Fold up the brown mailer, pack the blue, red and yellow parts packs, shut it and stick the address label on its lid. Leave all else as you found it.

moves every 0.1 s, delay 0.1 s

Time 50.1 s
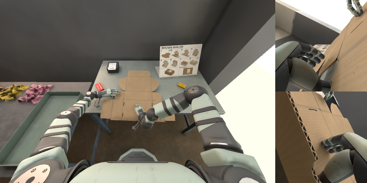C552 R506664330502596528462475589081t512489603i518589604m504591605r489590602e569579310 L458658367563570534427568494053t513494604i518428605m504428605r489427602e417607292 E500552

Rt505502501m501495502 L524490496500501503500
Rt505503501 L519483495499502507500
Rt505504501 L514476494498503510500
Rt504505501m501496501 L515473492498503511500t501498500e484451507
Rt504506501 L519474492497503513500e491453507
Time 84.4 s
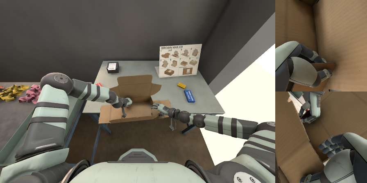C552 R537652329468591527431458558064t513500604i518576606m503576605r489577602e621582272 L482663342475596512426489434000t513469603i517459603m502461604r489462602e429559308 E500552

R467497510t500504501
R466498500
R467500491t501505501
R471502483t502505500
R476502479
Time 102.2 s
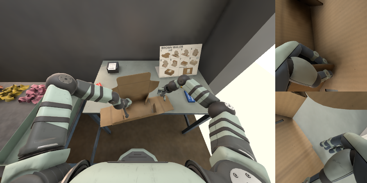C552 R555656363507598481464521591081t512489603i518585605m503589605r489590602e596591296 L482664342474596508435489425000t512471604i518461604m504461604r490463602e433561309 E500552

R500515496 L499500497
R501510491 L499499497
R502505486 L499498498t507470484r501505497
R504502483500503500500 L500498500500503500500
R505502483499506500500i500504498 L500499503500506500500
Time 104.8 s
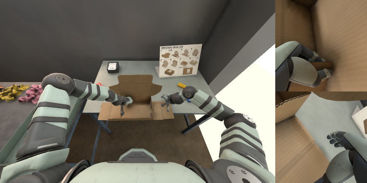C552 R559654343501599488489512599081t511472592i518608592m503608593r489608590e611593283 L483664346478596515417490445000t514469603i516459604m503462604r490467600e430560309 E500552

R498495471518499503500e526500456
R498497472516499503500t500499499e523498455
R497498475514500503500e518500457
R497499479512500502500e512503463
R498500483510500502500e506507469
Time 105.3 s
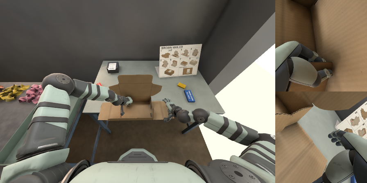C552 R557650329497598518487482597081t512469589i518610590m504610591r489611588e623593261 L483664346478596515417490445000t514470603i516459604m503463603r490467600e430560309 E500552

R499501484509500502500e502512473
R499503482510500502500e497520475
R499506480511501501500e492529475
R500507478512502501500e488532474
R499510475513503501500e486531472
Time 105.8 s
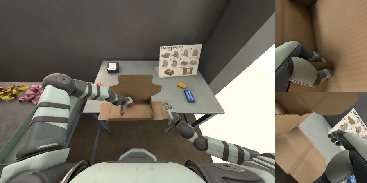C552 R556651320494593536488464592081t512469589i518610590m504611591r489611587e623601247 L483664347478596515417490445000t514470603i516459604m503463603r490467600e430560309 E500552

R498515468515503501500e482530467
R497522462518505501500
R495530462518508500500
R492537470515511500500e461539463
R491545485509514500500e449541462
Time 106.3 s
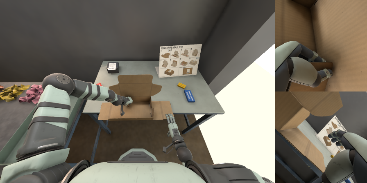C552 R555660303496579561495439579081t512469589i518610590m504611590r489611587e613617230 L483664347478596515417490445000t514470603i516459604m503463603r490467600e430561309 E500552

R491552498503517500500e440540472
R491555506500518500500e436537487
R492548508500516500500e441529495
R496528505499509500500e464515498
R499509501499503500500
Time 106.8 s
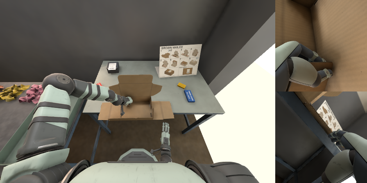C552 R552685301514574566516432572081t512469589i518610590m504611590r489611587e584636218 L483664347478596515417490445000t514470603i516459604m503462603r490466600e431561309 E500552

R500501500
hold
R500501504501500499500
R501503513506499498500
R502505522510499498500
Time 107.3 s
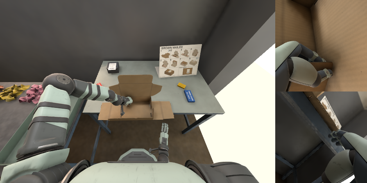C552 R552688302516574566518432571081t512469589i518610590m504611590r489611587e580637218 L483664347478596515417490445000t514470603i516459604m503462603r490466600e431561309 E500552

R502506526510499498500
R502504526509499498500
R502500525
R503494522502499499500
R506485513501497499500e516496503
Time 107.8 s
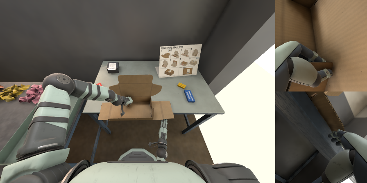C552 R553689315517562577514421560081t512469589i518610590m504611590r489611587e575641227 L483664347478596515417490445000t514470603i516459604m503462603r490466600e431561309 E500552

R507478504500495500500
R509475499499493500500
R509475499498491500500
R508477497494489501500
R506478495491487501500m500501500
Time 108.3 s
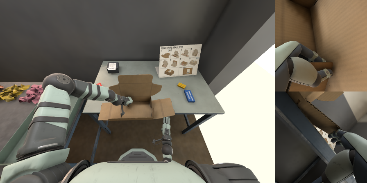C552 R557679317510562577508422562081t512469589i518610590m503610591r489611587e589636228 L483664347478596515417490444000t514470603i516459604m503463603r490467600e431561309 E500552

R505480494490485500500
R505481494489485500500e544463505
R505481496489485499500
R505481497490485498500i500502499
R505482499491485498500
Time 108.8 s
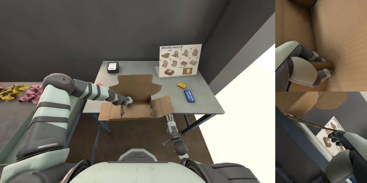C552 R559669314492576564490435576081t512469589i518609590m503611591r489611587e613618231 L483664347478596515418490444000t514470603i516459604m503463603r490467600e430561309 E500552

R504482499491485498500
R504482500491485497500
R503483501492485496500
R502483502492484496500i501501499
R502483503492484496500
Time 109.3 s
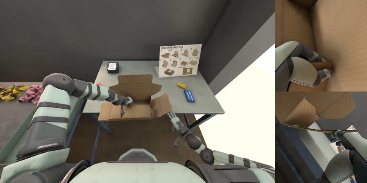C552 R561660313481586547466450579081t512469589i517610590m503611591r489611587e627594239 L483664347478596515418490444000t514470603i516459604m503463603r490467600e430561309 E500552

R502483503492484496500
R502485502493486496500
R501491501496492498500
R500497500
hold
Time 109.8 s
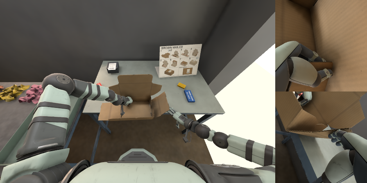C552 R563653314478593530445462574081t512469589i518610590m503611591r489611587e630578243 L483664347478596515418490444000t514470603i516459604m503463603r490467600e430561309 E500552

hold
R501495508500492500500 L497505498
R503490514500484500500 L497502498
R502487515500481499500 L498499499
R498487511501481499500 L498496499
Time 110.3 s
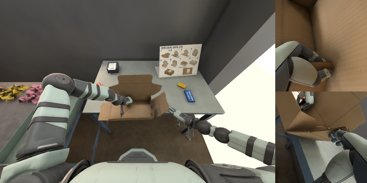C552 R564651317474593527437462568081t513469589i518610590m503611591r489611587e630577243 L483664346477596514417489445000t514469603i516458604m503462603r490466601e430560309 E500552

R495487511501481500500e498509512
R494487512500481500500 L499499498t503473486r501502499
R492487514500481500500
R490488514500481500500
R484489516500482500500e488518535
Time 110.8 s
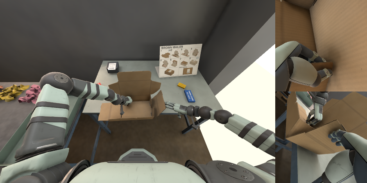C552 R562644323467593517417462542081t513469589i518610590m503611591r489611587e629582249 L482663346477596514418488445000t514469603i517458604m502462604r490465601e430559308 E500552

R478489518500482499500e484516542
R473492519500482499500
R473494518500483499500
R482496511500489500500
hold
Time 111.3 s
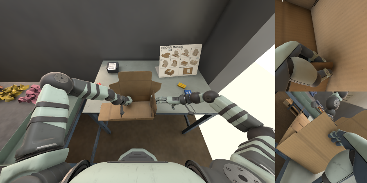C552 R551640332463593505408462513081t513469589i518610590m503611591r489611587e620590270 L483663345477596514418488445000t514469603i517458604m502462604r490465601e430559308 E500552

hold
hold
Ri499501500 Lr501503498
hold
Ri499500500
R498500498
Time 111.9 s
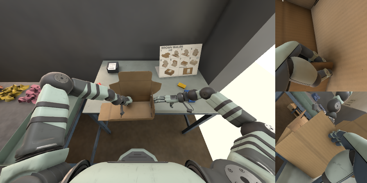C552 R549639333462593504408462510081t513469589i518611590m503611591r489611587e618590273 L483663345477596514418488445000t514469603i517458604m502462604r490465601e430559308 E500552

hold
hold
hold
R495498508500492499500t500503503i501496503m500496503r500496503 L499501499
R490495516500486499500t500507506i501492506m500493506r500493506 L499502499
R484493513500489499500t500510508i500489508m500490508r500490508 L499504500
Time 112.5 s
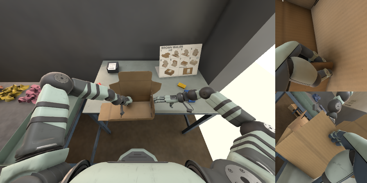C552 R549639334462593502408462506081t513469589i517610590m503610591r489610588e616590276 L482663346477596514418488445000t514469603i517458604m502462604r490465601e430559308 E500552

R482496504t500510507i500489508m500489508r500489508 L498504500
R482498498i500489508m500489507r500489507 L498504499
R482499497t500505503i500489507m500489506r500489507 L498504498
R482502498500500500500t500504502i500488505m500489504r500489504 L498505499
R482504499t500505503i500488503m500490502r500488502e492508505 L498506499
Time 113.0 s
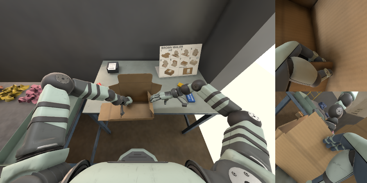C552 R540637337463593499407463497081t513481599i518594602m503593603r489595600e610589284 L483664346477596514418489444000t514469603i517458604m502462604r491466600e430560308 E500552

R483505499t500507504i500489502m500490501r500489501e492509504 L498506499
R484506499t500507503i500494500m500494500r500494500 L498507499
R485509499t500508503i500495500m500494501r500494500
R486511499t500510502i500496500m500495501
R487512500t500511501i500498500r500497500
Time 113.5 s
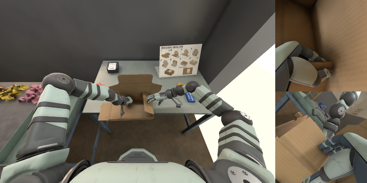C552 R532640337462593499407462497076t512490603i517578605m503579605r489580602e607593287 L483664346477596514418489444000t514469603i517458604m503462603r491466600e430560309 E500552

R489512500t500503501i500497500m500498500
R490513499t500512502i500492500m500497500
R491513499500500498500t501523501i500486500m500495500
R492513500501500492500t501527499i500486500m500494500
R493511500501500486500t501519498i500488499m500493500r500490500
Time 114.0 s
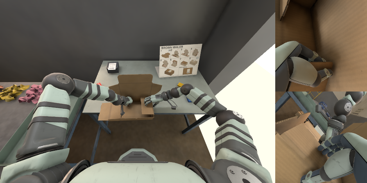C552 R527646337463593499407463497052t513506607i517570605m503572605r489577602e604596289 L483664346477596514418489444000t514469603i517458604m503462603r491466600e431560309 E500552

R493508499500500489500t500509499i500494499m500496500
R494506500500500495500t500497499i500500499m500501500
Rt500495499i500505500m500504500r500497500
Rt500495500
R499504499500500499500t500500501
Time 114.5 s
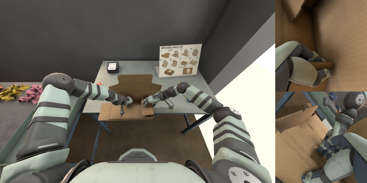C552 R526648337476597500403476497052t513504605i518567605m503569605r489568602e601594292 L483664346477596515418489444000t514469603i516458604m503462603r491466600e431560309 E500552

R499509499500500493500t500504500i499500500e493502504
R499515499500500487500t500503500i500498500m500499500
R500518499500500486500r500499500
R504521499500500487500m500498501
R510525499499500489500 L498507499
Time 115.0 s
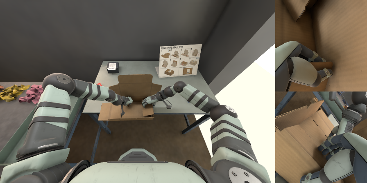C552 R525651338487599501401487497057t513502605i518571605m503572604r490567602e598594295 L483664347477596515418489444000t514469603i516458604m503462603r491466600e431560309 E500552

R516530499498500490500
R521534499498501491500r500499500
R501502503500500500500r500499501 L501502503500500500500
Rr500499501 Lt503473487m502508496
Rr500499500
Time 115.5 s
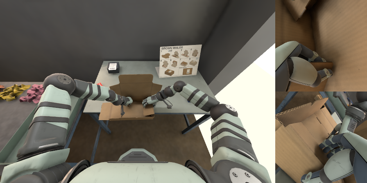C551 R527651339489599503401489495059t513504606i518575605m503576604r490571602e600592296 L484664347478596515417490445000t514469603i517458604m502462604r490465601e432561310 E500552

Rt500504500i499497500r500499500
Rm500498500r500499500
L499502498
Rr500499500
R502502499i500498500
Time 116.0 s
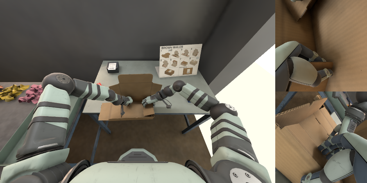C552 R526651338490599503401490495057t513503605i518571605m503573605r490569602e598592295 L483664346478596515417489445000t514469604i517458604m504462604r491466600e431560308 E500552

R503500498499500503500t500501500i500499500m500499500
R505496497497500509500t500499500i500499500m500499500r500501500
R506493497497501513500i500501500m500501500
R506492498498501514500t500499500r500502500 L499501498
R505493499498500514500
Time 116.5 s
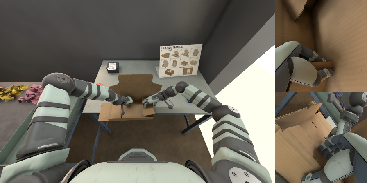C552 R527650337479598500402479496058t512502605i517572605m503573605r490569602e601593291 L483664346478596515417489445000t514469604i517458604m504462604r491466600e431560308 E500552

R504494499499500514500t500501500 L499500499
R504495499499500515500e503511491
R503495499499500515500t500502500
R502496499499500510500t501503500
R500498499500500504500t501504500
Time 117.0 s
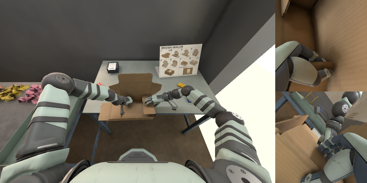C552 R529646337453588498412453497060t512501605i518573605m503574605r490570602e604598286 L483664346478596515417489445000t514469604i517458604m504462604r491466600e430560308 E500552

R499499499
Rt500504500
Rt500504501
Lm501508494r500501499
hold
